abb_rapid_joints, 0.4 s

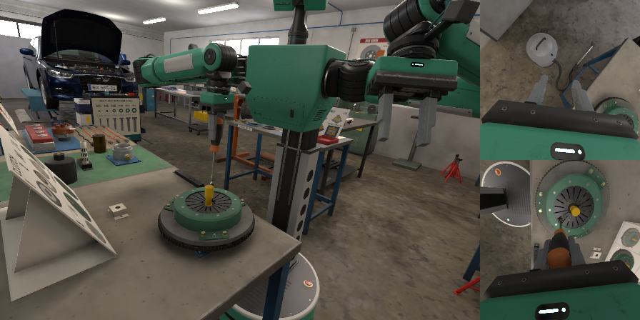R joints 84 20 -80 113 -93 99 -11, 460 2 281, 0 0 -100, 97 23 0, 29. L joints 64 81 -45 126 71 -97 -116, 502 456 384, 43 21 -88, 42 -91 0, 45. Torso joints 731. Base. Camera 948 489 445, -74 -59 -33, -64 76 9
T_ROB_R: MoveAbsJ [83.7,19.6,-80.4,112.8,-92.8,99.1,-10.8], vmax, fine, tool0;
T_ROB_R: g_MoveTo 29.1;
T_ROB_L: MoveAbsJ [64.1,81.1,-44.8,126.0,71.4,-96.7,-116.3], vmax, fine, tool0;
T_ROB_L: g_MoveTo 45.1;
Set_torso [731.2];
Set_base [0.0,0.0,0.0];

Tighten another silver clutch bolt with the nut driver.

T_ROB_R: MoveAbsJ [84.6,14.2,-81.8,114.8,-92.3,98.9,-51.8], vmax, fine, tool0;
T_ROB_R: g_MoveTo 0.3;
Set_base [-0.1,-0.2,0.0];
